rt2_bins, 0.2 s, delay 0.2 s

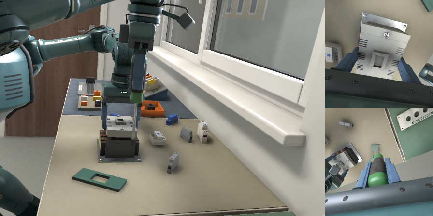R 436 -261 271, 0 1 -100, -14 -99 -1, 29. L 417 -39 88, 1 0 -100, -100 -9 -1, 84. Base. Camera 377 -850 402, 19 94 -29, 98 -16 12

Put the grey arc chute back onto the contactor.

0 128 128 128 128 128 128 255 128 127 125 128 128 128 84 128 128 128
